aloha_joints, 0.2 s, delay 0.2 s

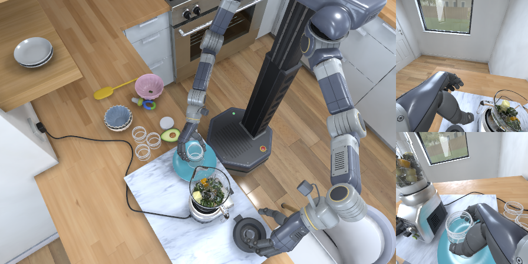R joints -15 32 -33 54 23 -25 55, 561 189 127, 0 74 -67, 100 0 -1, 68, tips 18 6 124, 21 88 125, 3 90 126, -13 88 122, -28 84 109. L joints 62 83 -46 38 85 -72 7, 615 555 437, 28 -54 -79, -89 -46 0, 70, tips 15 -4 125, 21 -89 125, 4 -89 126, -13 -90 121, -27 -92 108. Torso joints 831. Camera 821 534 1210, -27 -35 -90, -83 56 3
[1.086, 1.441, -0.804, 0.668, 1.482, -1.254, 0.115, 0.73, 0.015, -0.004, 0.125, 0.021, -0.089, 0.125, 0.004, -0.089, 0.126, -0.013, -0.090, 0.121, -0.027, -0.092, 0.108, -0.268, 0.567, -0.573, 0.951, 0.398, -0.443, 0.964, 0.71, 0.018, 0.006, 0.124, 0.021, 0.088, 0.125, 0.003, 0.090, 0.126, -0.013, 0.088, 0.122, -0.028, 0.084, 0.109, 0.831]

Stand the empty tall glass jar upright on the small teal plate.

[1.084, 1.442, -0.804, 0.664, 1.483, -1.253, 0.113, 0.73, 0.015, -0.004, 0.125, 0.021, -0.089, 0.125, 0.004, -0.089, 0.126, -0.013, -0.090, 0.121, -0.027, -0.092, 0.108, -0.270, 0.568, -0.573, 0.942, 0.399, -0.436, 0.963, 0.55, 0.019, 0.041, 0.119, 0.021, 0.069, 0.124, 0.005, 0.080, 0.124, -0.013, 0.084, 0.122, -0.028, 0.084, 0.109, 0.831]
